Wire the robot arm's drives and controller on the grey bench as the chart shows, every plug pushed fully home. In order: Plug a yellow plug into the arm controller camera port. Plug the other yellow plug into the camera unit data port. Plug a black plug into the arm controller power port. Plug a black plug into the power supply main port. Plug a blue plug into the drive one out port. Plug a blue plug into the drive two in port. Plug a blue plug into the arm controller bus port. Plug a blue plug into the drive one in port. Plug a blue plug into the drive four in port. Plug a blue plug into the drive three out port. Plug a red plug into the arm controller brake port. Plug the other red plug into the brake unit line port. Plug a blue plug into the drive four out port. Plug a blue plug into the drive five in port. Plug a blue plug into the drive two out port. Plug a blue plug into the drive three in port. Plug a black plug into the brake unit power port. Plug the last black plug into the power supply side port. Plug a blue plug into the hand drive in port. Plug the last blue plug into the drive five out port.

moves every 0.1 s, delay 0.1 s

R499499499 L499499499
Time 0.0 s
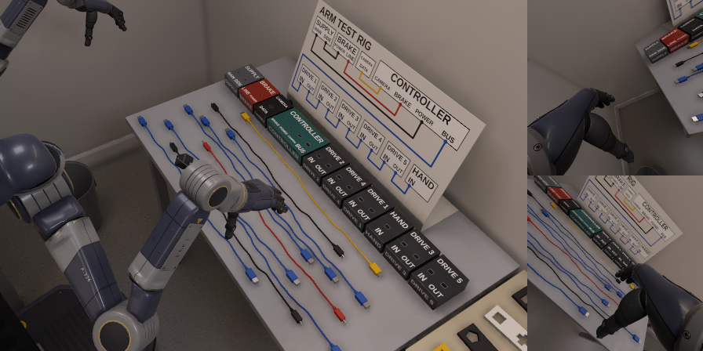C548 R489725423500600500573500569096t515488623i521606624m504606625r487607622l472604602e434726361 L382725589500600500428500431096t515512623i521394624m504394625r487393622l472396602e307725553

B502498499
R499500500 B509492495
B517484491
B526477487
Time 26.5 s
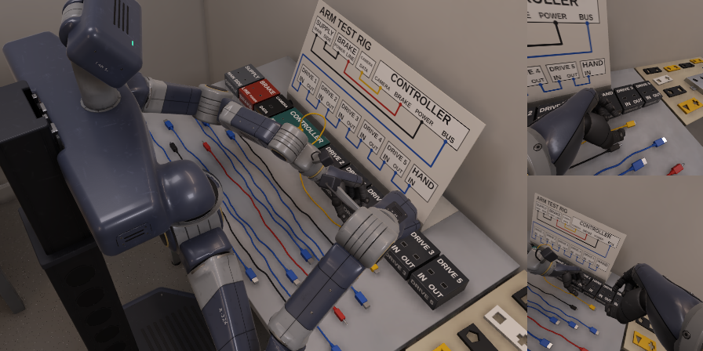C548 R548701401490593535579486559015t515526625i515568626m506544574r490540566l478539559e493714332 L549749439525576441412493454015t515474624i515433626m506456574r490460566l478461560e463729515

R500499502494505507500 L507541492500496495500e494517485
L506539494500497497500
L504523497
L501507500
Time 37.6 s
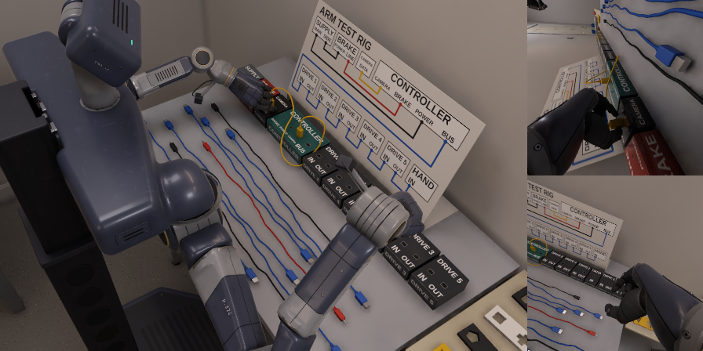C548 R548701401482594529585500553015t515526625i515568626m506544574r490540566l478539559e497707332 L500764558567565537447507585013t512472623i515431626m507456566r490459559l478459553e385743534

R479508536506498501500 L487484494i500501500m500499504r500500504l500499503
R475509543507497501500e507514509 L485474492499498502500t500499500m500499503r500500502l500500502e487490504
R474509544507497502500e508512509 L485466492496495504500t500499500r500500502e488483510
R475509544508497502500e510512511 L484460493493492506500m500500502r500500502e489478515
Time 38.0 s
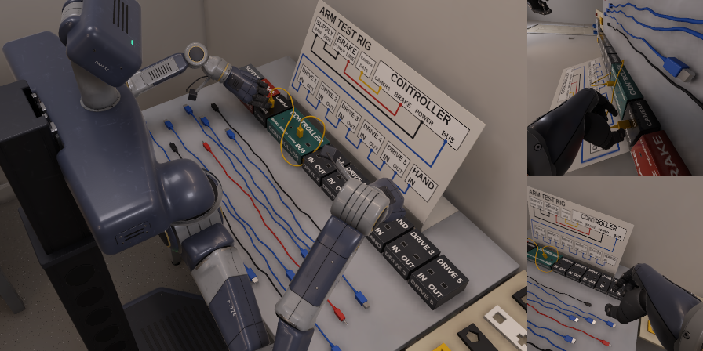C548 R541704415479592535583498555015t515526625i515568626m506544574r490540566l478539559e499711334 L496757556565566537446506584016t515475624i515432625m507456571r490459564l478460557e381741534

R475509544508497502500e511513513 L483456494491489507500l501500501e491473519
R475509544508497502500e513512515 L479456499490487508500m499500501r500500501
R476509544508497502500e514511516 L474459505490487508500m499501501
R475509543507497502500 L471463509490486508500l500501501
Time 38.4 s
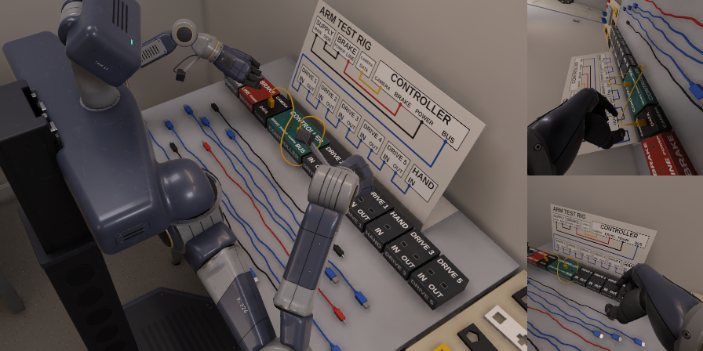C548 R530708435475586544581494559015t515526625i515568626m506544574r490540566l478539559e504716340 L487739554552577538432510573015t515474624i515432625m506456573r490459566l479460558e376730541

R475509543507497501500 L469465511490486508500m500500501
R475510544508497501500 L465468515490486507500
R475510544508497502500e517510525 L462471519490486506500e481474500
R476509543507497502500 L461473521490485506500
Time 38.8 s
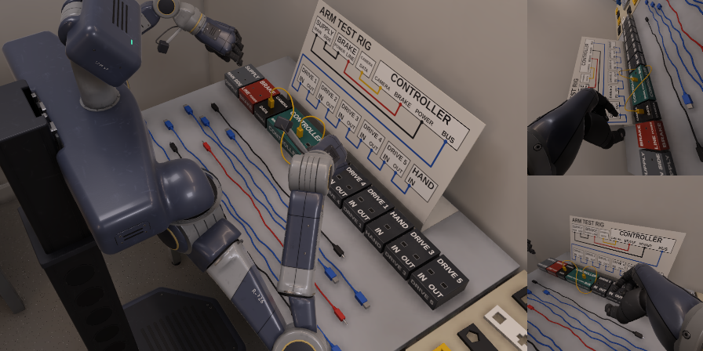C548 R519712455470580551578489562015t515526625i515568626m506544574r490540566l478539559e511721349 L473724559534587535417510555015t515474624i515432625m506456574r490459566l478461559e370718545

R476509543507497502500 L461473521491485506500
R476509543508497502500 L461474521491485505500
R476509543508497502500 L462475521490485504500e484477494
R477510544507498502500 L466477518490485504500
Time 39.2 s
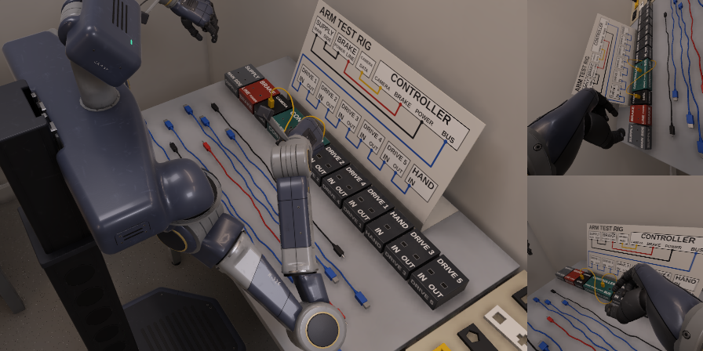C548 R508716476464573558575485565015t515526625i515568626m506544574r490540566l478539559e519726364 L455712569519594527406510533015t515474624i515432625m506456574r490459566l478461559e362707543

R477510544507498502500e504517541 L471480516491485503500
R477510543508497502500e500517540 L477484513490485502500
R477510543508497502500e496518539 L481487510490485502500
R478510544507498503500e492518540 L486491507490485501500e501497501
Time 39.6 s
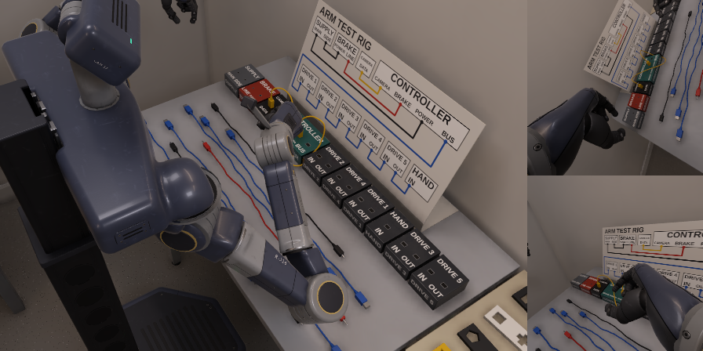C548 R497720496459565564572481566015t515526625i515568626m506544574r490540566l478539559e521734381 L441703576510598515401509509015t515474624i515432625m506456574r490459566l478461559e357699541

R478510544506499503500e490516540 L491494505490485500500e504503503
R478510544505500504500e489513541 L496497503489485500500
R477510544503501505500e489509543 L499499500489485499500
R477509544499503504500e490501549 L500499500489486499500
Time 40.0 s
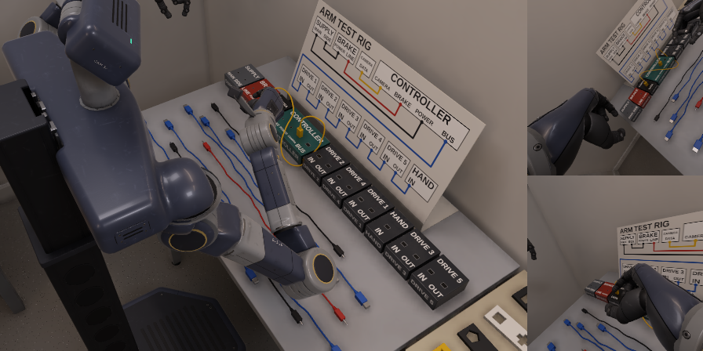C548 R486724516453557568571479567015t515526625i515568626m506544574r490540566l478539559e517740400 L437701579507600501402507484015t515474624i515432625m506456574r490459566l478461559e357698541

R477509544495504502500e490493554 L499499500488486498500
R478510543493505501500e489488553 L499500500488487498500
R479511542493506501500e487486550 L499500500488487498500
R481514538494506500500e484487544 L499499500488487497500
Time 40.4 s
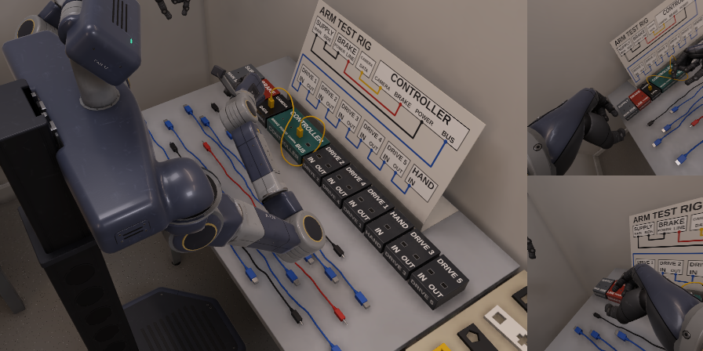C548 R475729536454559566575486565015t515526625i515568626m506544574r490540566l478539559e513738422 L437701579511598484408505462015t515474624i515432625m506456574r490459566l478461559e356697541

R484517533494505500500e482489537 L499499500489488497500
R486521529493505500500e481490532 L499499499493493499500
R488525525493506500500e481492527
R491530518493506500500 L500499498500500500500
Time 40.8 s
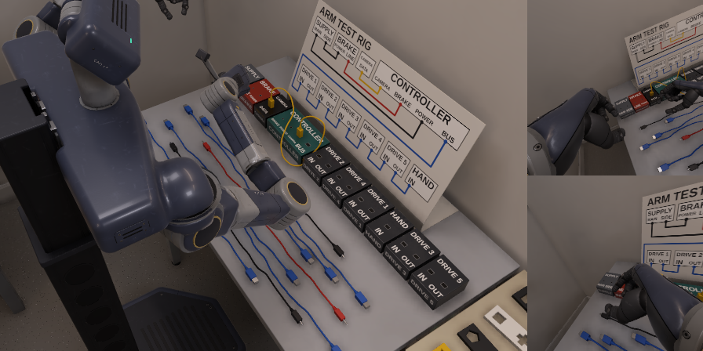C548 R467737552457565563579493561015t515526625i515568626m506544574r490540566l478539559e506733439 L437701579518594471415500447015t515474624i515432625m506456574r490459566l478461559e355697540

R494536512493505500500
R496539508494505500500
R496540507494504500500e485502509
R496540507495503499500e486502508
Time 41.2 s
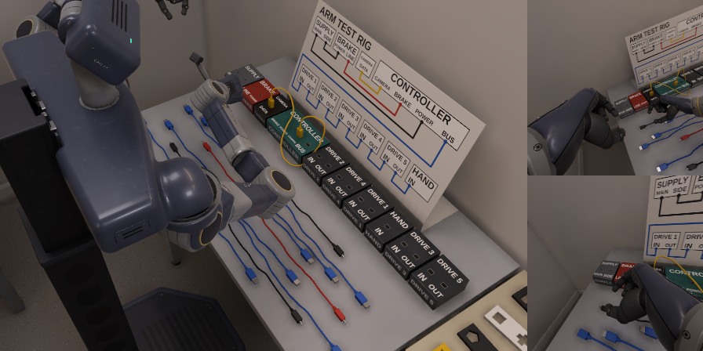C548 R463753559462571559584499555015t515526625i515568626m506544574r490540566l478539559e498733446 L437701579518594471415500447015t515474624i515432625m506456574r490459566l478461559e355697540

R496538506497502499500e486504506
R497523502499501500500
R499506499
hold
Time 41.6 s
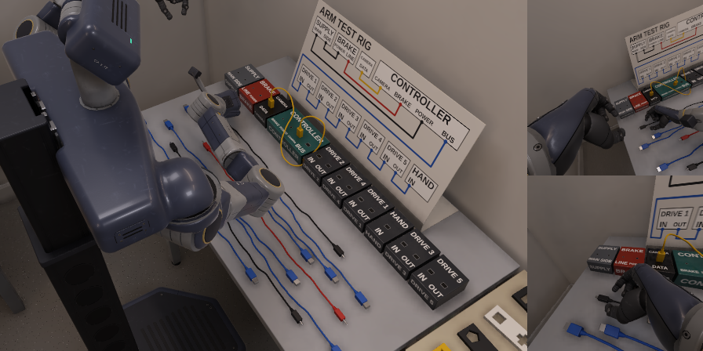C548 R462768561464575556585501553015t515526625i515568626m506544574r490540566l478539559e493735448 L437701579518594471415500447015t515474624i515432625m506456574r490459566l478461559e355697540

hold
hold
R500499499
R501499498 L500500497
hold
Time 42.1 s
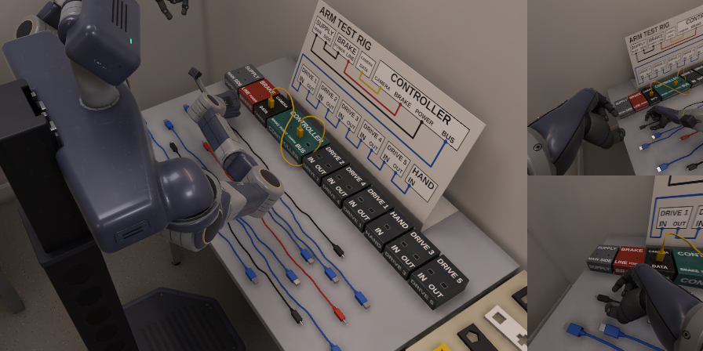C548 R462768561464574556585501552015t515526625i515568626m506544574r490540566l478539559e493735448 L437701579518594471415500447015t515474624i515432625m506456574r490459566l478461559e355697540

R501499498 L500499497
hold
hold
hold
R496504508t500503499i500497499
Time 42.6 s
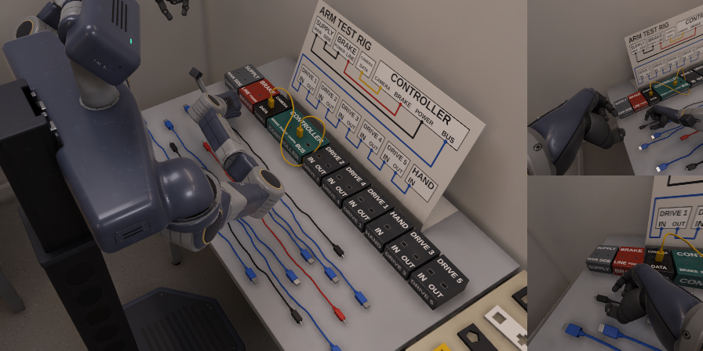C548 R462768561464574556585501552015t515526625i515568626m506544574r490540566l478539559e493735447 L437701578518594471415500447015t515474624i515432625m506456574r490459566l478461559e355697540

R493508516t501510498i501490498m500500498r500500499l500500499
R492510515500499500500t500504499i500496499m499500500r499500500l501500500
R495510510t501508498i501492498m500500498r500500498l501500498
R498509504t499500501i499500501m500500501r500500501l500500501
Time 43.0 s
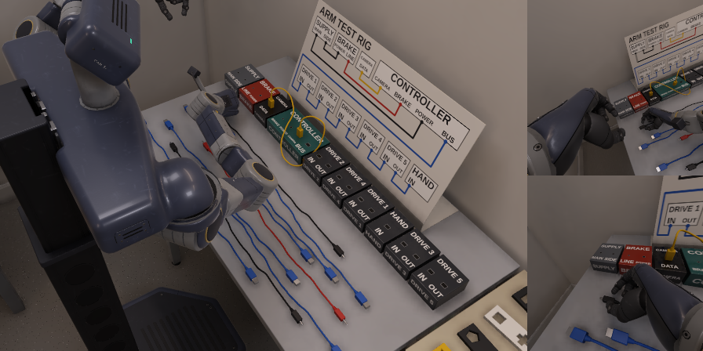C548 R460772567464575556585502553005t516532623i516562624m506544573r490540565l479539559e488733452 L437701578518594471415500447015t515474624i515432625m506456574r490459566l478461559e355697540

R499509500l500500501
R500506498t499500502i499500502
Rt500503501i500497501
Rt500505500i501495500
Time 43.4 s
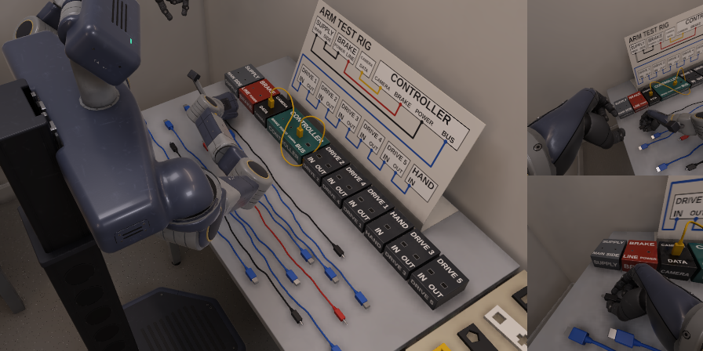C548 R460776568463574556585502553004t515533624i515561626m506544574r490540566l479539560e486733452 L437701578518594471415500447015t515474624i515432625m506456574r490459566l478461559e355697540

Rt500503499i501495499
Rt501512496i502487496m500500499r500500499l500500499
Rt502521492i503478491m500500497r500500497l500500497
Rt503528488i505473487l501500497
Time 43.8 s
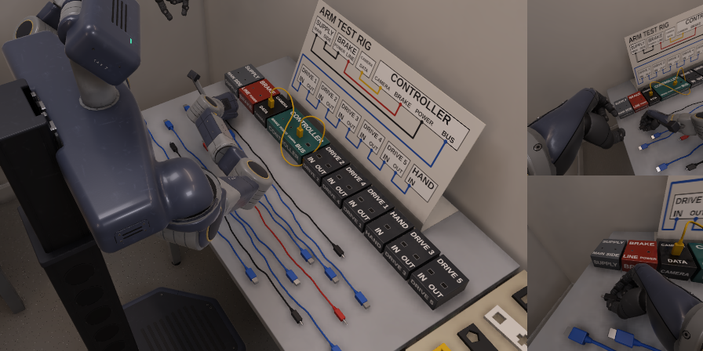C548 R460776568464574556585502553001t515535625i516559626m506544574r490540566l479539560e486733452 L437701578518594471415500447015t515474624i515432625m506456574r490459566l478461559e355697540

Rm500500497r500500497
Rm500500497r500500497l501501498
Rm500500497r500500497l501500498
R500497499m500500497r500500497l500500498
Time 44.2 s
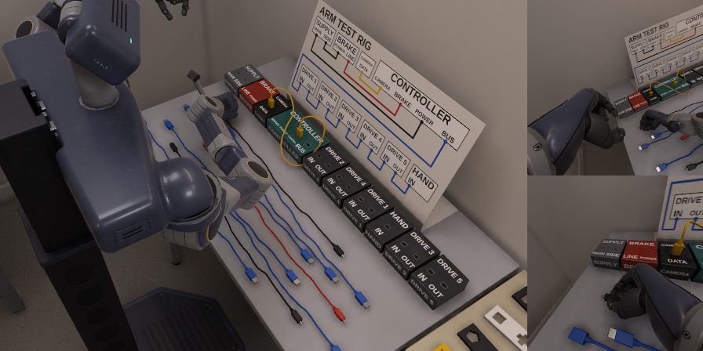C548 R460776568464574556585502553000t515536624i516558626m506544570r490540562l479540556e486733452 L437701578518594471415500447015t515474624i515432625m506456574r490459566l478461559e355697540

R500486498t504527488m500500497r500500497l500500498
R500474497500499499500e508491503
R502468495497496498500m500500497r500501498l500501498
R504466494494492497500
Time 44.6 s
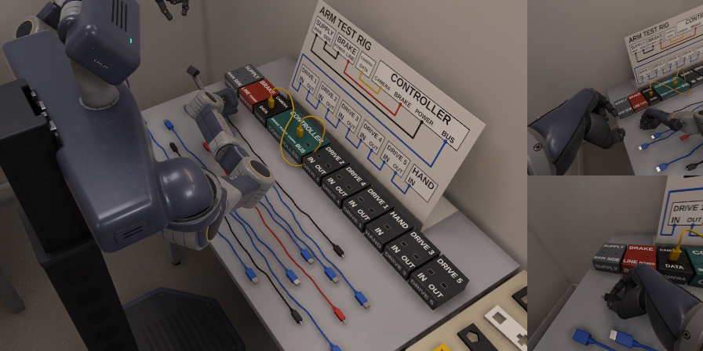C548 R460770568464575556584501554000t515536624i516558626m506544566r490540559l479540553e488731453 L437701578518594471415500447015t515474624i515432625m506456574r490459566l478461559e355697540

R505465493493488496500
R505466493492486495500m500501498r499501499l500501499
R504467494492485494500
R504467494492484494500e510473509
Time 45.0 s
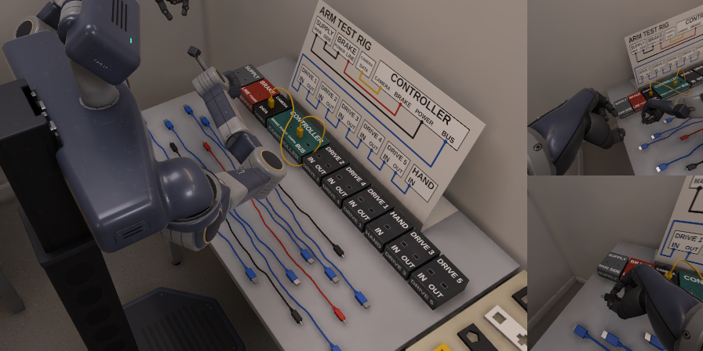C548 R462755565461582541575503566000t515536624i516558626m507544564r490541557l479541552e495724454 L437701578518594471415500447015t515474624i515432625m506456574r490459566l478461559e355697540

R504467493492484494500r500501499
R505468493493484494500
R506470492495484494500
R508473491495484494500
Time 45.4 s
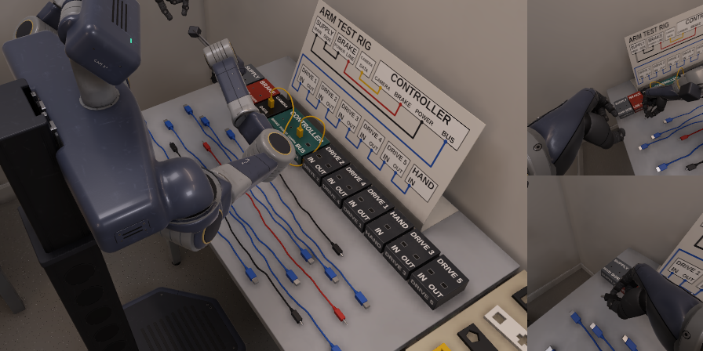C548 R464742562461589522557505582000t515536624i516558626m507545563r490542556l478542551e498713457 L437701578518594471415500447015t515474624i515432625m506456574r490459566l478461559e355697540

R511477490496483493500
R514481489497483493500
R517485488498483493500
R520489487499483493500
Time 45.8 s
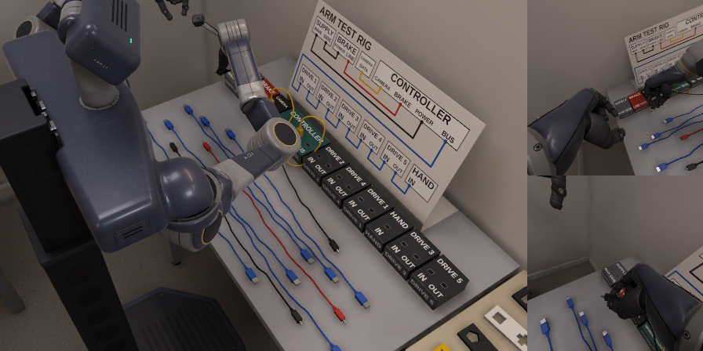C548 R469732557466594507535506594000t515536624i516558626m507545563r490542556l478542551e501706458 L437701578518594471415500447015t515474624i515432625m506456574r490459566l478461559e355697540

R522493486500484492500e514493491
R524495484502485491500
R526497483503485490500
R526498483503485490500
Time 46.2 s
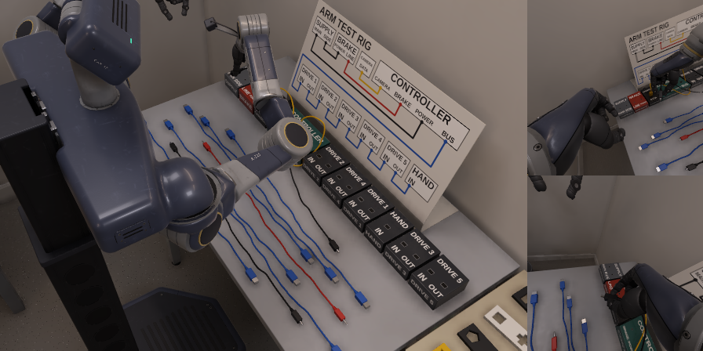C548 R479728551478597500511503599000t515536624i516558626m507545563r490542556l478542551e508704454 L437701578518594471415500447015t515474624i515432625m506456574r490459566l478461559e355697540

R526499483504486489500
R526499482506487489500
R526498482506488488500
R525499482506489487500t505527488r500501499
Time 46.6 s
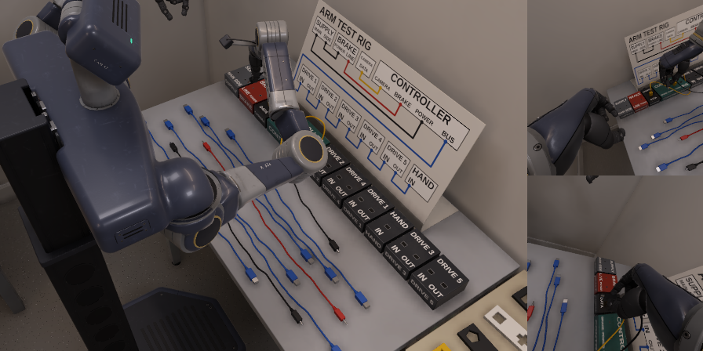C548 R492728544494600504489496599000t515536624i516558626m507545563r490542556l478542551e515707446 L437701578518594471415500447015t515474624i515432625m506456574r490459566l478461559e355697540

R524501483507490487500
R522503484508491486500e514507478
R519506486508492486500
R516509488507493486500
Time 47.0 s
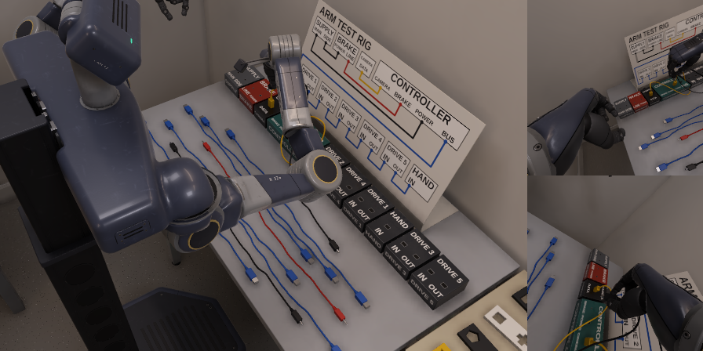C548 R503728538513598515472489595000t515536624i516558626m507545563r490543556l478542551e522710436 L437701578518594471415500447015t515474624i515432625m506456574r490459566l478461559e355697540

R512514490507494485500
R510518492508494485500
R507523495507494485500
R503526497507495484500
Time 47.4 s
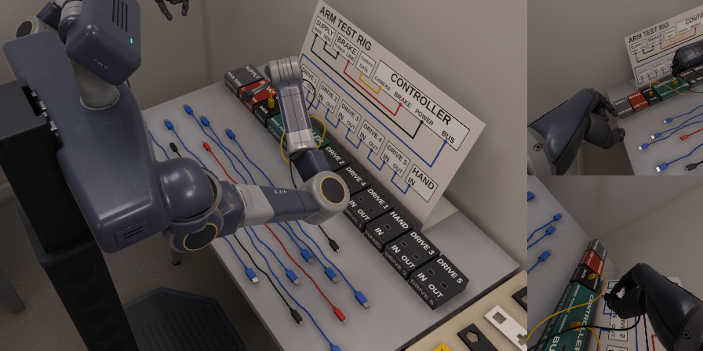C548 R510734534533590528460486591000t515536624i516558626m507545563r490543556l478542551e525717426 L437701578518594471415500447015t515474624i515432625m506456574r490459566l478461559e355697540

R501528498507496484500
R500530498507497484500e495519487
R500531499506497484500e493520488
R500531500505497486500e489522491
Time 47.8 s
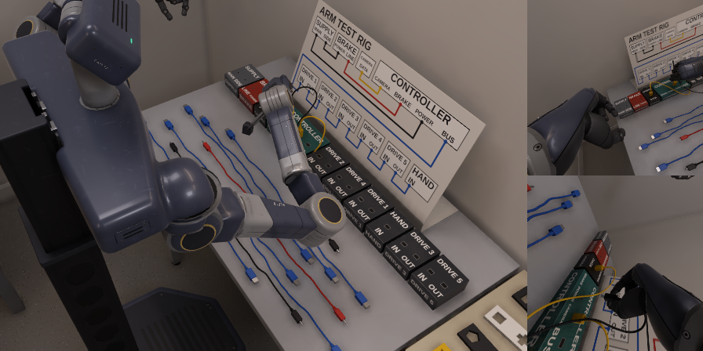C548 R512747534552576539451488586000t515536624i516558626m507545563r490543556l478542551e523726420 L437701578518594471415500447015t515474624i515432625m506456574r490459566l478461559e355697540

R504528501503499492500e491517494
R506521502
R504511502
R501503500
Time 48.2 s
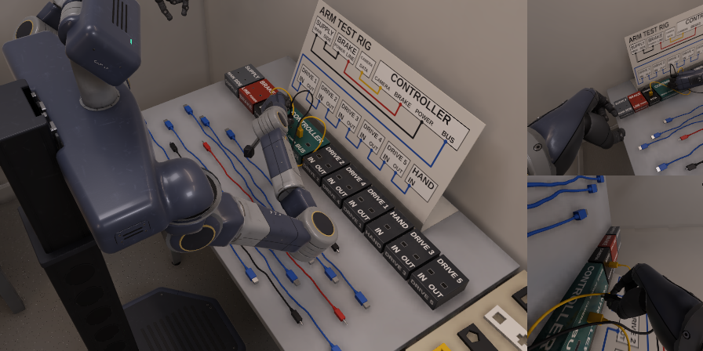C548 R514759535560567544447491585000t515536624i516558626m507545563r490543556l478542551e519733417 L437701578518594471415500447015t515474624i515432625m506456574r490459566l478461559e355697540

hold
R500499498
hold
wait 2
R497500502
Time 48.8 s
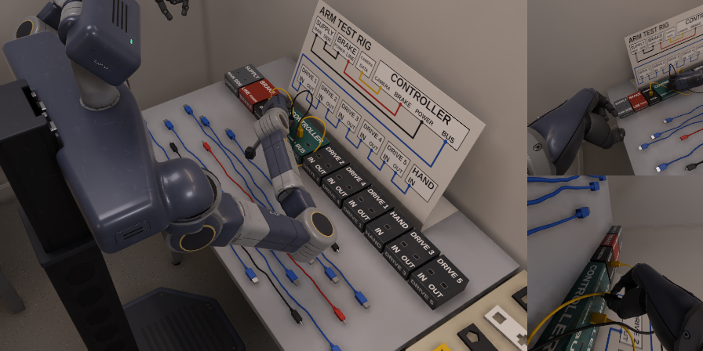C548 R514760536560567544447491585000t515536624i516558626m507545563r490543556l478542551e519733417 L437701578518594471415500447015t515474624i515432625m506456574r490459566l478461559e355697540

R495501504
R493501500
R492499495
R495498491
